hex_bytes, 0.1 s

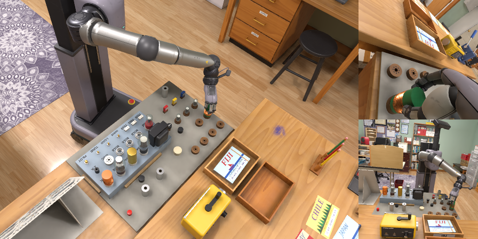R 245 1011 763, 0 100 0, 7 0 -100, 28, tips 13 20 104, 20 60 105, 5 61 105, -9 34 52. Base. Camera 1089, 9 82 56, 99 -11 0

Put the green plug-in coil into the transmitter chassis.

80980479F800800800D788008008008008008008008008008008007F4800800800
